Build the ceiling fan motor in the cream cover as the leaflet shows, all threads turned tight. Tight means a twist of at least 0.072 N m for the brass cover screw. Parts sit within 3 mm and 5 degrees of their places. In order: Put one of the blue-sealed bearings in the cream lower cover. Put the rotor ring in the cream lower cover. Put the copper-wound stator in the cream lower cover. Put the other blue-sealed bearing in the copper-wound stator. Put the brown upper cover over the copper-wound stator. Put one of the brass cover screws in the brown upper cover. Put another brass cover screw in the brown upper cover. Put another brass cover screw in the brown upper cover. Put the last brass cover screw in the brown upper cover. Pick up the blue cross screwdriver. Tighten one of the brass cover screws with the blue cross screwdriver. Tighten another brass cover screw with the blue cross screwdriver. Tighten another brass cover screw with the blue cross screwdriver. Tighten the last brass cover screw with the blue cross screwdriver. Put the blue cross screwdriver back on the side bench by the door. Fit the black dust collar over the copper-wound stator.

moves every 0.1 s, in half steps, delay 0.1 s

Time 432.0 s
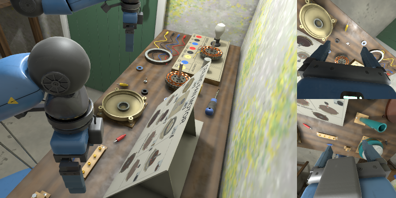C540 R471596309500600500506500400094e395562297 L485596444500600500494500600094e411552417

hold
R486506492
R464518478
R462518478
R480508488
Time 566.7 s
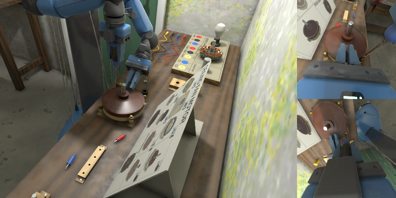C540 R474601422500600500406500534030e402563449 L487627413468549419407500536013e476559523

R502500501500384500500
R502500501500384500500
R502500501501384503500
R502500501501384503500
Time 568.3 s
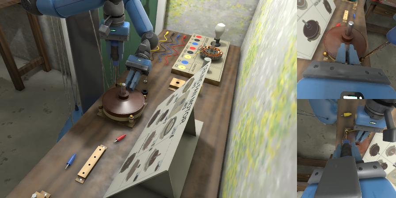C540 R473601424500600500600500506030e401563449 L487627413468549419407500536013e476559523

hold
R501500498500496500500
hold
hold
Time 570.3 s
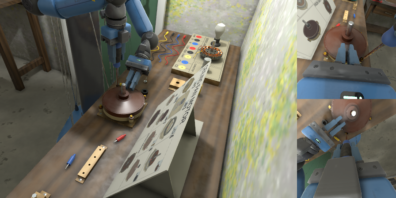C540 R474603423499600500424499435030e402563449 L487627413468549419407500536013e476559523

R499506496498618499500
R499506496498618499500
R498506495498618499500
R498506495498618499500
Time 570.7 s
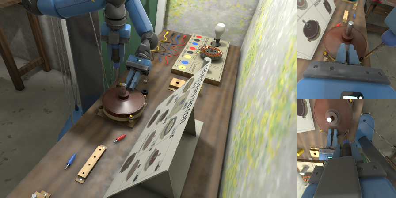C540 R474603423499600501402499518030e402563449 L487627413468549419407500536013e476559523

R498506495498618499500
R498506495497618501500
R497506497497616501500
R497504497496610501500
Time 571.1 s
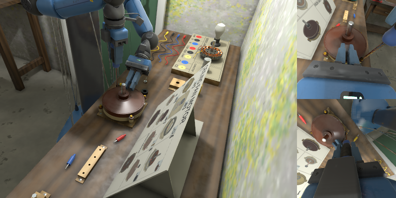C540 R473603423500600501452499588030e401563449 L487627413468549419407500536013e476559523

R497498497496568501500
R499490496497516501500
R502490494497456501500
R503494497497408501500
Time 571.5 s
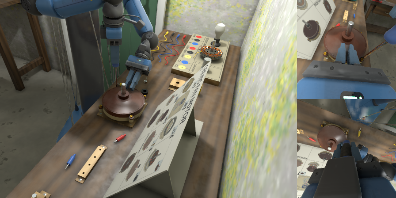C540 R473601423500600500484500599030e401563449 L487627413468549419407500536013e476559523

R503498499500386500500
R503500499502384501500
R503500497502384501500
R504500499500384500500
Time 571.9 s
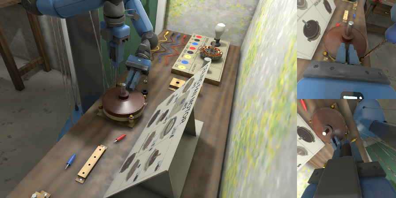C540 R473601422500600500416500554030e401563449 L487627413468549419407500536013e476559523

R504500499500384500500
R502500501499384502500
R502500501500384500500
R502500501500384500500
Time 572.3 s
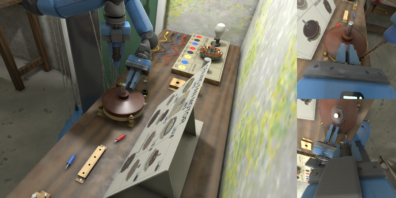C540 R474601423500600500405499468030e402563449 L487627413468549419407500536013e476559523

R502500501500384500500
R501500503501384503500
R499500502501384503500
R500500500500382500500
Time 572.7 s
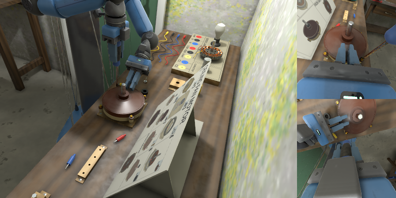C540 R474601423499600500464500407030e402563449 L487627413468549419407500536013e476559523

R500500500500384500500
R498500499500384500500
R498500499500384500500
R498500499500384500500
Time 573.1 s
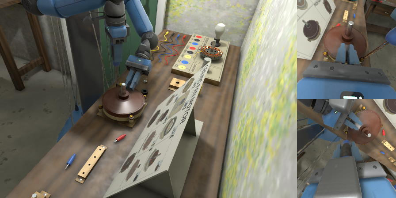C540 R474601424500600500550500413030e401563449 L487627413468549419407500536013e476559523

R498500499500382500500
R499500497500382500500
R499500497500384500500
R499500497499392502500
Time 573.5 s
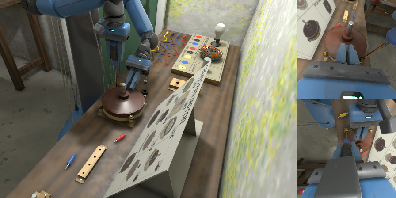C540 R473601424500600500599500485030e401563449 L487627413468549419407500536013e476559523

R499500497499432502500
hold
hold
R501500498500500500500
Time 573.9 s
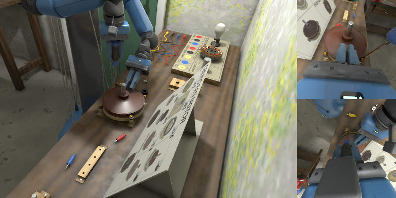C540 R473601424499600499597501525030e401563449 L487627413468549419407500536013e476559523

hold
R503500499
R506508502
R508514503502508501500
R504510499501548498500
R499506497501592498500
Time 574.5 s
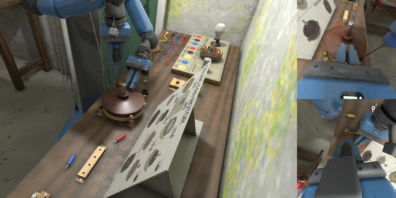C540 R474603424499600500598501518030e401563449 L487627413468549419407500536013e476559523

R499506497501614498500
R501506498500618500500
R503506499499618502500
R503506499500616500500
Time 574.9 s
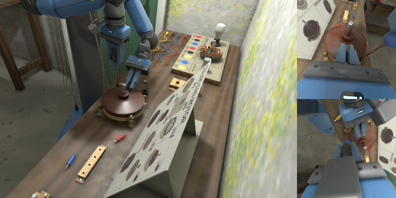C540 R474603424500600500579500439030e401563449 L487627413468549419407500536013e476559523

R501506496500618500500
R501506496500618500500
R501506496500618500500
R501506496500618500500
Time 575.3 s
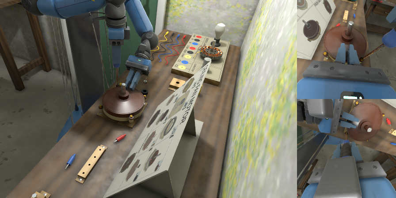C540 R474603424499600500503500400030e401563449 L487627413468549419407500536013e476559523

R501506496500618500500
R501506496501618498500
R499506496499618497500
R499506496498618499500
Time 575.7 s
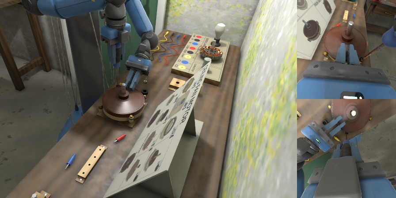C540 R474603423499600500424499435030e402563449 L487627413468549419407500536013e476559523

R500506494500618500500
R500506494498618499500
R499506496498618499500
R498506495498618499500
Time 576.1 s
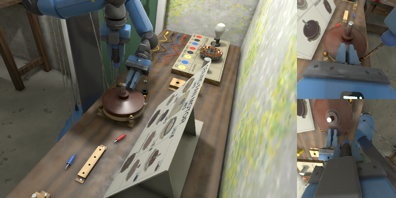C540 R474603423499600501402499518030e402563449 L487627413468549419407500536013e476559523

R498506495498618499500
R497506497496618499500
R499506497496618501500
R499504496497610501500
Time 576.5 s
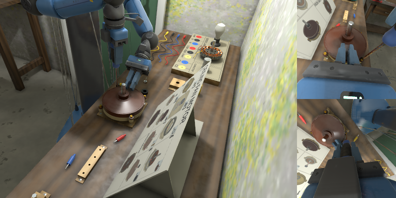C540 R473603423500600501452499588030e401563449 L487627413468549419407500536013e476559523

R499498496497568501500
R499490496497516501500
R499490496496460501500
R501496498498414499500
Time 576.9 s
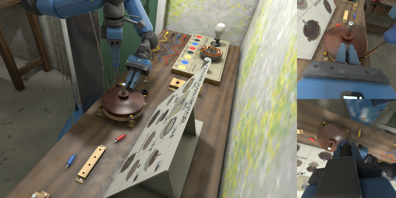C540 R473602422499600500484500599030e401563449 L487627413468549419407500536013e476559523

R503500499500396500500
R503498497502392501500
R504500499502392501500
R504500499500392500500
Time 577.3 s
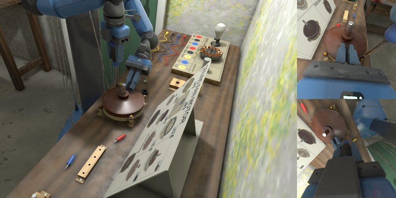C540 R474601422500600500419500559030e401563449 L487627413468549419407500536013e476559523

R503500499500392500500
R502500501500390500500
R502500501500390500500
R502500501499392502500
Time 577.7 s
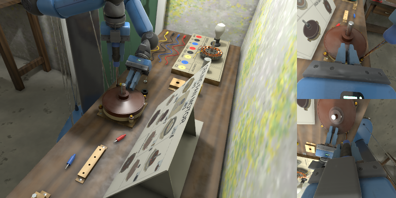C540 R474601423500600500402500480030e401563449 L487627413468549419407500536013e476559523

R502500501499392502500
R500500500502392501500
R500500500502392501500
R500500500500392500500
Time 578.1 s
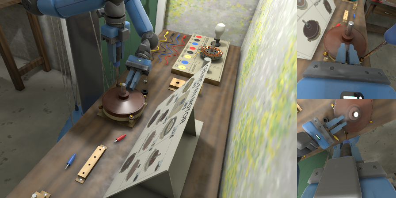C540 R474601423500600500448500414030e402563449 L487627413468549419407500536013e476559523

R500500500500392500500
R500500500500398500500
R500500500500436500500
hold
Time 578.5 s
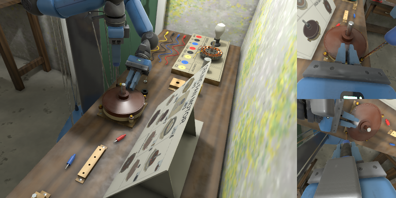C540 R474601424500600500522500402030e401563449 L487627413468549419407500536013e476559523

hold
R501500498500500500500
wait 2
R501508503
R501514504500508500500
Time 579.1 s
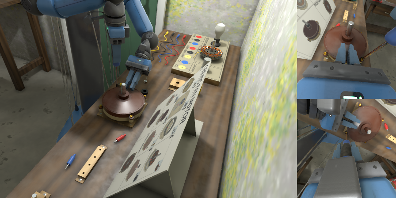C540 R474602424500600500525500403030e401563449 L487627413468549419407500536013e476559523

R500512500500548500500
R501506496502592501500
R502506494502612501500
R502506494502618501500
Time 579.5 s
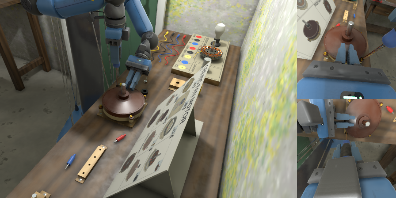C540 R474603424500600499479499402030e401563449 L487627413468549419407500536013e476559523

R501506496500618500500
R499506496500618500500
R499506496500618500500
R499506496500618500500
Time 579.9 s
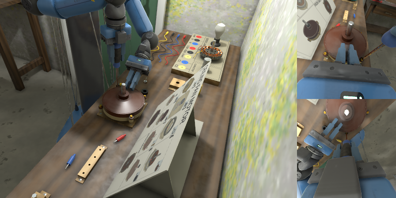C540 R474603423499600500411500454030e402563449 L487627413468549419407500536013e476559523

R499506496498618499500
R499506496498618499500
R499506496498618499500
R499506496498618499500
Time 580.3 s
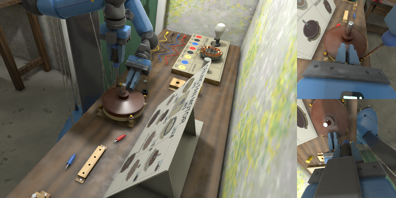C540 R474603423499600501408499540030e401563449 L487627413468549419407500536013e476559523

R498506495498616499500
R498506495498608499500
R499506496497568501500
R499506496497526501500
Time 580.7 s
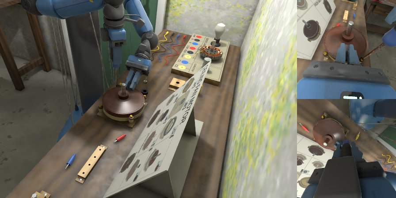C540 R473603423500600501465499594030e401563449 L487627413468549419407500536013e476559523

hold
hold
R499496496
R501490496497492501500
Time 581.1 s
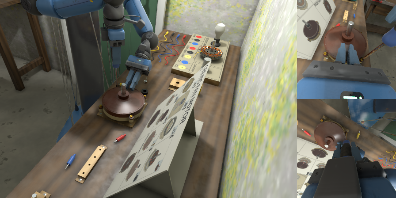C540 R473603423500600501470499595030e401563449 L487627413468549419407500536013e476559523

R501490496497452501500
R503496497500408500500
R503500499500390500500
R503500499500386500500
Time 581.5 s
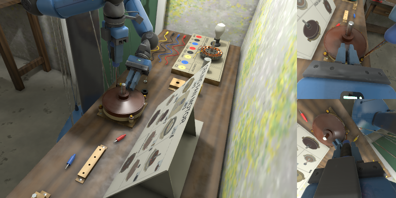C540 R474602422500600500430500572030e401563449 L487627413468549419407500536013e476559523

R503500499500386500500
R504500499502386501500
R502500501502386501500
R502500501500394500500
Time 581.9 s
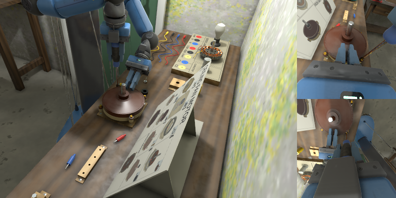C540 R474602423500600500400500493030e402563449 L487627413468549419407500536013e476559523

R502500501500434500500
hold
R501500498500496500500
hold
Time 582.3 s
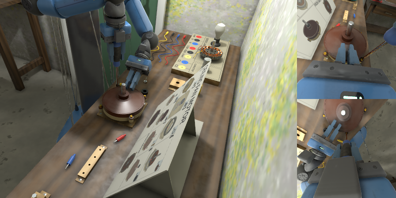C540 R474602423500600500411500454030e402563449 L487627413468549419407500536013e476559523

hold
R501508503
R501514504500506500500
R500510500500538500500
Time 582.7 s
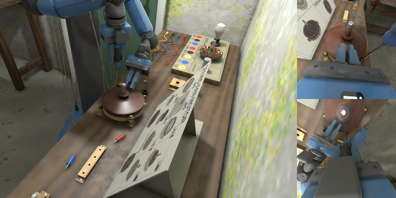C540 R474603423500600500411499455030e401563449 L487627413468549419407500536013e476559523

R500506494501574498500
R500506494501590498500
R500506494500586500500
R501506496500554500500
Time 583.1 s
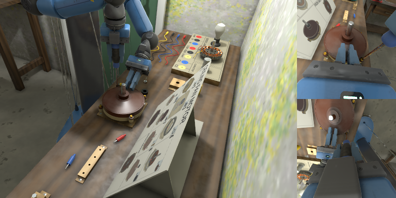C540 R474603423500600500400500506030e401563449 L487627413468549419407500536013e476559523

R501506496498520499500
hold
hold
R499506496498530499500
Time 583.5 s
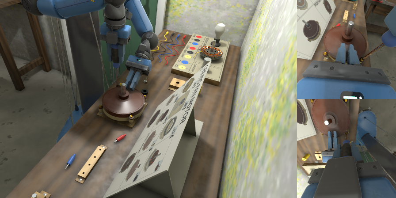C540 R474603423499600500402499522030e401563449 L487627413468549419407500536013e476559523

R499506496498560499500
R499506496498570499500
R499506496498566499500
R499506496498542499500
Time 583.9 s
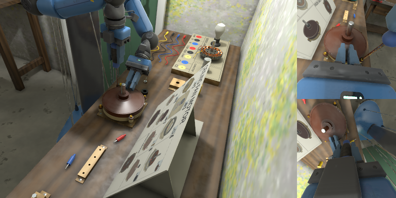C540 R474603423500600501419499558030e401563449 L487627413468549419407500536013e476559523

hold
hold
R499506496498532499500
R499506496498562499500
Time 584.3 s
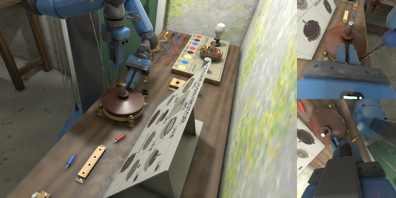C540 R474603423500600501428499569030e401563449 L487627413468549419407500536013e476559523

R499506496497572501500
R499506496497566501500
R500506494497544501500
hold
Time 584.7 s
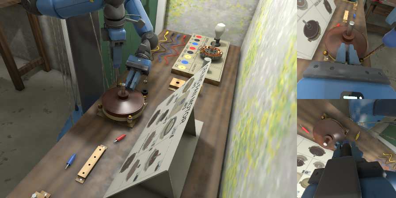C540 R474603423500600501466499594030e401563449 L487627413468549419407500536013e476559523

hold
hold
R499502496496498501500
R498498495496494501500
R496486492496488501500 L497508503
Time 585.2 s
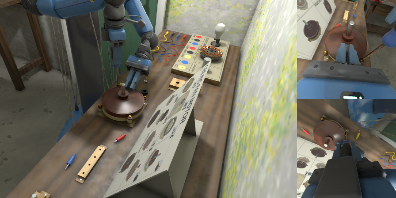C540 R474603423500600501468498595030e401563449 L487627413468549419407500536013e476559523

R493474491496478501500
R484480490497444501500
R473492486502410501500
R468498482502394501500
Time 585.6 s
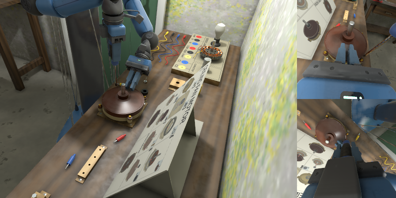C540 R472599422500600499447500585030e400563449 L487627413468549419407500536013e476558523

R469498478500392500500
R473500475500392500500
R474500472500390500500
R477500469500390500500
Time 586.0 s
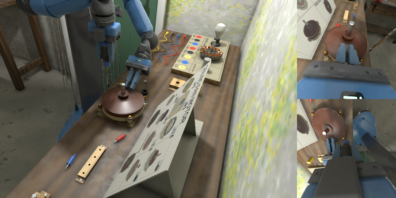C540 R465599417500600500402500519030e396564450 L487627413469549419407500536013e476558523

R482500468499390502500
R487500466499390502500
R489500464500390500500
R492500463500392500500
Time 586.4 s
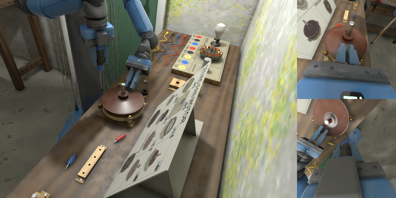C540 R461599410500600500420500440030e396564450 L487627413469549419407500536013e476558523

R496498463500392500500
R501498462500390500500
R505500462498390499500
R507500462497394501500
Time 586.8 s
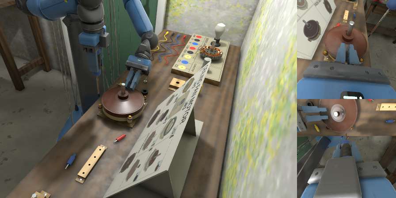C540 R460599402500600501490501401030e398563447 L487628413469549419407500536013e476558523

R509498469499404502500
R508498477500428500500
R505500485500452500500
R503500492500476500500
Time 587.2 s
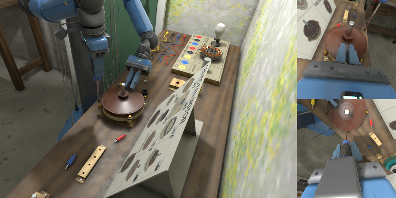C540 R462599395500600500556500417030e402562443 L487628413468549419407500536013e476558523

hold
hold
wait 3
R499500502
hold
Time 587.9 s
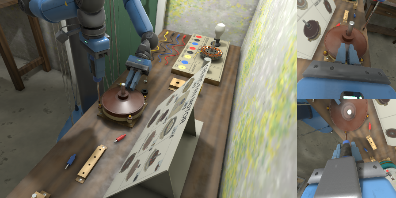C540 R462599394500600500564500424030e403562443 L487628413468549419407500536013e476558523

hold
hold
R499504502
R499508504
R501512504
